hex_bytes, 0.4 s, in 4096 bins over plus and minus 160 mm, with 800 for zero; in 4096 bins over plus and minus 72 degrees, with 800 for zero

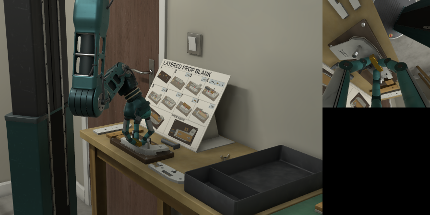R -80 552 1528, -2 99 15, -91 -8 41, 24, tips 0 -23 153, 12 7 153, -20 12 153. Base. Camera 607, 0 27 96, 100 -1 0

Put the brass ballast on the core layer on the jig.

7F97DA8127EB85880CEFC800800800800800800800800800800800800
